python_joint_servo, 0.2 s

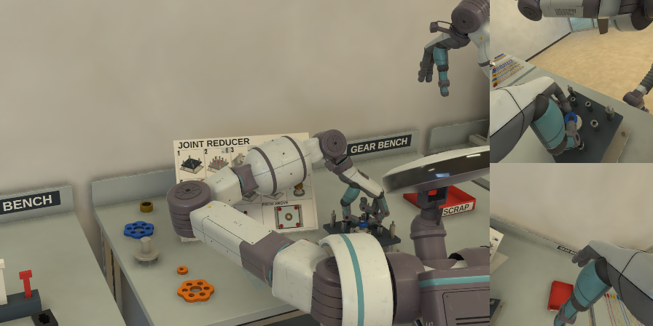R joints 149 41 -56 92 -102 113 -135, 720 -221 458, 0 0 -100, 100 0 0, 119, tips 21 -13 152, 30 130 154, 6 130 155. L joints 127 39 -77 110 120 -75 -29, 593 -7 83, -16 5 -99, 22 98 1, 12, tips 25 -35 133, 26 -79 135, 9 -56 78. Torso joints 246. Base. Camera -961 575 959, 91 -14 -39, -14 -99 2
right.servo_j([2.596, 0.720, -0.974, 1.611, -1.786, 1.977, -2.361])
right.gripper.move(0.119)
right.move_thumb(0.021, -0.013, 0.152)
right.move_index(0.030, 0.130, 0.154)
right.move_middle(0.006, 0.130, 0.155)
left.servo_j([2.221, 0.685, -1.348, 1.917, 2.094, -1.305, -0.507])
left.gripper.move(0.012)
left.move_thumb(0.025, -0.035, 0.133)
left.move_index(0.026, -0.079, 0.135)
left.move_middle(0.009, -0.056, 0.078)
torso.move(0.246)
base.move(0.000, 0.000, 0.000)

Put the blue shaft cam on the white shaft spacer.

right.servo_j([2.599, 0.719, -0.973, 1.609, -1.786, 1.979, -2.361])
left.servo_j([2.228, 0.680, -1.360, 1.903, 2.118, -1.311, -0.517])
left.gripper.move(0.011)
left.move_thumb(0.024, -0.035, 0.133)
left.move_index(0.026, -0.080, 0.135)
torso.move(0.245)
